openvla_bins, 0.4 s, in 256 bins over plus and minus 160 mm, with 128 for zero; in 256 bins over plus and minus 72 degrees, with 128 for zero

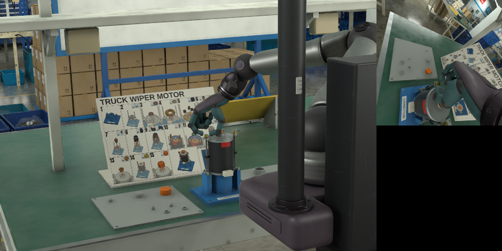R 54 33 1847, 1 97 25, -98 -4 20, 6, tips 18 32 107, 18 62 108, 6 43 74, -10 40 66, -22 39 59. Base. Camera 662, -3 -97 -24

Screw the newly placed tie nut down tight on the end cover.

128 129 128 128 128 128 1 128 132 128 128 124 128 128 128 128 128 128 128 128 128 128 128 128 128
